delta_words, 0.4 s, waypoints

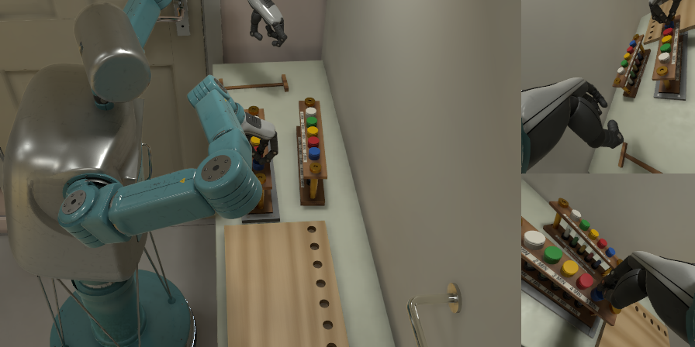R 0 926 959, 1 100 0, 100 -1 8, 0, tips 12 45 119, 24 46 124, 4 53 125. L 23 856 1326, 0 100 0, -81 0 59, 19, tips 17 -23 106, 17 -71 107, 6 -43 75. Base. Camera 1066, 0 72 70, 100 0 0

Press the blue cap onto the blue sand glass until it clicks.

R left 17 up 53 near 30 tipaway 0 open 38t501474503i502527504m500520501 L up 1 tipaway 0 close 1t501500500i500500500m500500500 B500500500
